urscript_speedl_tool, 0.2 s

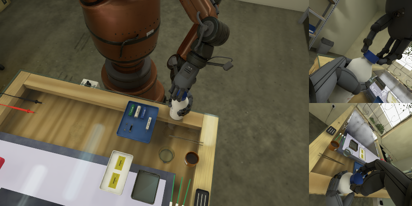R 110 562 371, 0 100 0, -69 0 -73, 30, tips 12 17 104, 18 60 105, 3 60 106, -10 53 102. L 94 624 355, -58 0 -82, -82 0 58, 28, tips 13 -18 102, 18 -60 103, 3 -56 105, -10 -60 102. Camera 698, 2 86 52, 100 -3 0

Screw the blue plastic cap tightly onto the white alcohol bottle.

speedl(in_tool([-0.003, 0.000, 0.006, 0.00, 0.00, -0.20]), a=5) # right
rq_move(130) # right
set_thumb([0.000, -0.032, 0.000]) # right
set_index([0.001, 0.030, 0.000]) # right
set_middle([-0.001, 0.032, 0.000]) # right
set_ring([0.000, 0.041, 0.000]) # right
speedl(in_tool([0.000, 0.000, 0.000, 0.00, 0.00, 0.00]), a=5) # left
rq_move(215) # left
set_thumb([0.000, 0.000, 0.000]) # left
set_index([0.000, -0.006, 0.004]) # left
set_middle([0.001, 0.006, -0.008]) # left
set_ring([0.000, 0.000, 0.000]) # left
